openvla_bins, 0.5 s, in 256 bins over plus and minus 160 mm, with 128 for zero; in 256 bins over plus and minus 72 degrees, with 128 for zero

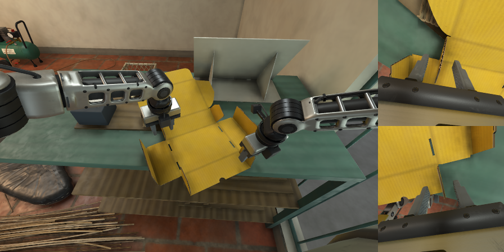R 195 92 532, -6 54 84, 91 -31 27, 50. L -92 10 587, -7 54 84, 91 -31 27, 50. Base. Head -12 49. Camera 1329, 0 -66 -75

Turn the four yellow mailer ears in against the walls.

128 129 128 128 128 128 1 128 128 128 128 128 128 1 128 128 128 128 128
